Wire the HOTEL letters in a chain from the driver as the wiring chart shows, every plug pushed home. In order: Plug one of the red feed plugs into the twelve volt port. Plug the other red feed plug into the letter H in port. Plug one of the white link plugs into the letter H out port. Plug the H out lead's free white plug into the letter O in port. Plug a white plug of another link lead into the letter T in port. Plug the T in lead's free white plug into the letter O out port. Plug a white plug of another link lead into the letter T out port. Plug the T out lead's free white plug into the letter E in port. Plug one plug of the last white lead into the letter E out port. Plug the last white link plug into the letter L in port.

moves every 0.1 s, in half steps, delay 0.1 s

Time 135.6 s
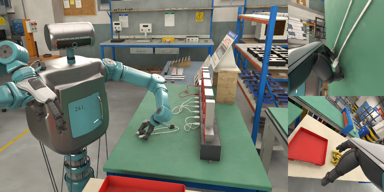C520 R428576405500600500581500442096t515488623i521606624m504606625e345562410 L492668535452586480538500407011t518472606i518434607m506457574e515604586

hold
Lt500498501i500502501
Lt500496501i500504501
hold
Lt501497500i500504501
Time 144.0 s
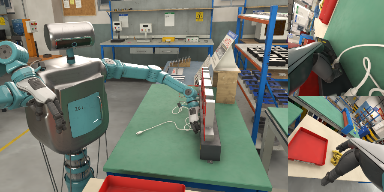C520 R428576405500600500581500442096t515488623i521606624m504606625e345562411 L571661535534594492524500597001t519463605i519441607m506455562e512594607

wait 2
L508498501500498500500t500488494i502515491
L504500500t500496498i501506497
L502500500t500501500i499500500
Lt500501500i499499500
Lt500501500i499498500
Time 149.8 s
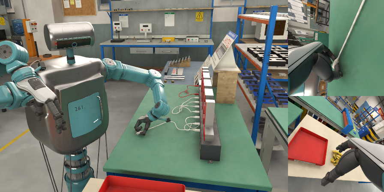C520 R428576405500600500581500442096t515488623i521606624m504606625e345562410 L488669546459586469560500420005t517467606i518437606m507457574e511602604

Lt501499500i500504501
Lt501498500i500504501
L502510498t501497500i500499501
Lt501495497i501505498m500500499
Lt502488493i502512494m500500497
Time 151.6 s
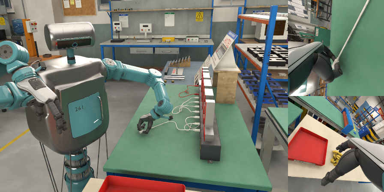C520 R428576405500600500581500442096t515488623i521606624m504606625e345562410 L493665544463586465569500428000t518464605i518441607m507457564e512600605

L553480473502444498500t500495497m500499498
L555484473502444498500t500494497m500499499e499482514
L555486471502446498500i501507496
L555488471502446498500
L555490471502444498500
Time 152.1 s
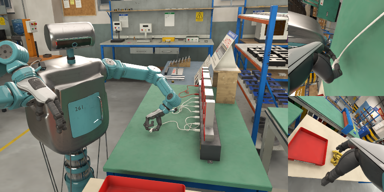C520 R428576405500600500581500442096t515488623i521606624m504606625e345562410 L507660536485588454595500469002t517465605i519441607m507455562e511596609

L555492473502444500500
L555494473502446500500t501492496i501509495m500500501
L555496473504446500500t501494497i501507496
L555498473504446500500t501492496i501509495
L557498473502444500500t501494497i501507496
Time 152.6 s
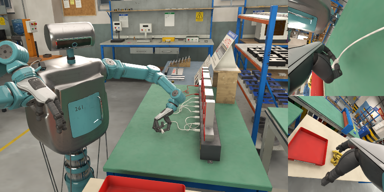C520 R428576405500600500581500442096t515488623i521606624m504606625e345562410 L523658529508589455598500519002t517465605i518441607m507455563e510595610

L557500473502444500500t501491496i502509495e502492498
L557500473502446500500t501489495i502511494
L557500471502446500500t502487494i503512493
L555504473502446500500t502486492i503514491
L555504473502444500500t502484491i502516490
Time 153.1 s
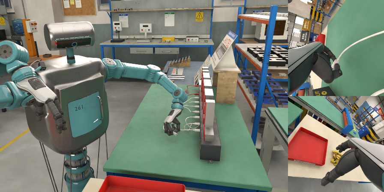C520 R428576405500600500581500442096t515488623i521606624m504606625e345562411 L539658522527590467577500563001t517464605i520441607m507455563e511595609

L556504475502444502500t503484491i499516489
L556506475500446502500t504483491i502518489
L552508479500450502500
L548508482500456500500e512494475
L541510486502470500500
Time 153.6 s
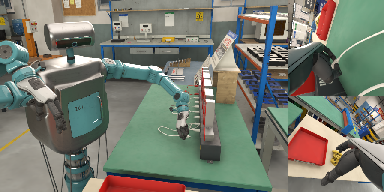C520 R428576405500600500581500442096t515488623i521606624m504606625e345562411 L554660516537591484538500592001t517464605i518442607m507455563e513595604

L537510487502484500500
L523508492500492500500t503484491i504517489
Lt502488495i503513492m500500499
Lt502492497i502510494m500500498
Lt502493498i502509495m500500499
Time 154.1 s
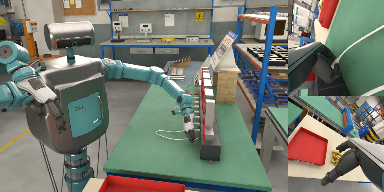C520 R428576405500600500581500442096t515488623i521606624m504606625e345562411 L561662514539592491523500597001t517464605i518442607m507455563e515595599

Lt502493497
Lm500500501
hold
hold
hold
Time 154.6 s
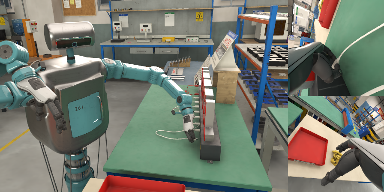C520 R428576405500600500581500442096t515488623i521606624m504606625e345562411 L561662514539592491524500597002t518465606i519442607m507455562e515595599

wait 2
L504496500501502506500
L508492501503502510500
L510492497501502508500
L510496497
L510500497
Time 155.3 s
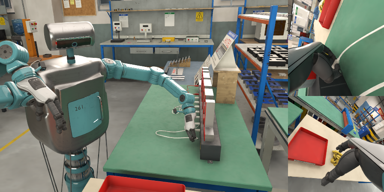C520 R428576405500600500581500442096t515488623i521606624m504606625e345562411 L562660514535593491525500597002t518465606i519442607m507455562e516595597

L510500499
L508500499
L510500499
Lt501491496i502510494
Lt501489495i502512493
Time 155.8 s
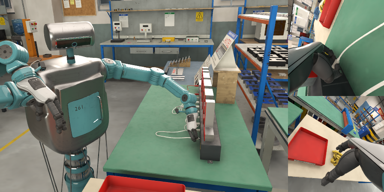C520 R428576405500600500581500442096t515488623i521606624m504606625e345562411 L564660513534594491525500597002t518465606i519442607m507455562e516596595

Lt501487494i502513492
Lt501485492i502515490
Lt501483491i503517489
Lt501482490i504518488
Li504518487
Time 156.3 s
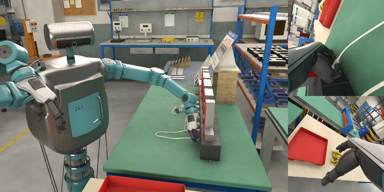C520 R428576405500600500581500442096t515488623i521606624m504606625e345562411 L564660513534594491525500597001t518465606i518442607m507455562e516596595

hold
L506500501
L508500501
L512498501
L514498501
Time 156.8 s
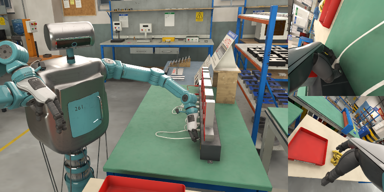C520 R428576405500600500581500442096t515488623i521606624m504606625e345562411 L564661513534594491525500597001t518464606i519442607m507455562e516596595

L516498501
L518498502
L518496500
L520496500
L522496500
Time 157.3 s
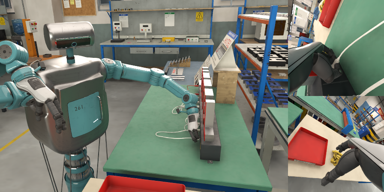C520 R428576405500600500581500442096t515488623i521606624m504606625e345562411 L565661513534594491526500597001t518464605i519442607m507455562e516597594

L518496500
hold
L516496501
hold
hold
L510498501t500491496i501510494
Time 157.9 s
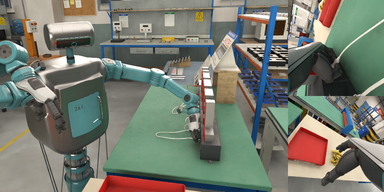C520 R428576405500600500581500442096t515488623i521606624m504606625e345562411 L566661513534594491526500597001t519464605i519442607m507455562e516597593

L504498500t500501500i500501500
L504498500i500499500
L504500500t500502500i500499500
Lt500502501i500498500
Lt500503501i500498500
